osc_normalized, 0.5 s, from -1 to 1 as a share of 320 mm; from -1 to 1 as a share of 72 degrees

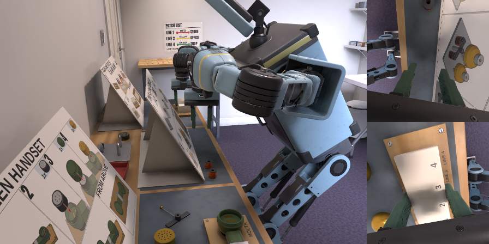R 388 -301 42, 0 0 -100, -100 1 0, 56. L 384 180 104, 1 -1 -100, 98 -20 1, 40. Base. Camera 554 1111 460, -11 -93 -34, -99 13 -3

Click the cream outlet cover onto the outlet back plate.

[0.001, 0.000, 0.031, 0.003, 0.005, -0.001, -0.30, 0.000, 0.000, 0.000, 0.000, 0.000, 0.000, 0.27, 0.000, 0.000, 0.000]
